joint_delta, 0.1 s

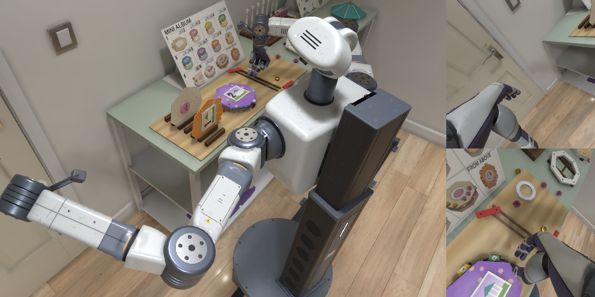R joints 95 45 -94 91 89 -92 120, 572 -222 95, -14 50 -85, 22 -82 -52, 17, tips 15 31 125, 23 62 125, 6 63 125, -10 40 66, -22 39 60. L joints 84 125 -68 86 114 -77 -37, 228 703 223, 0 0 -100, -100 0 0, 96, tips 15 12 123, 21 -106 124, 4 -106 125, -13 -107 122, -28 -104 102. Torso joints 576. Base. Camera -374 631 925, 55 -41 -72, -58 -81 1

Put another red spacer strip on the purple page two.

R506497498503493491505501t500500500i500500500m500500500r500500500l500500500 B500500500
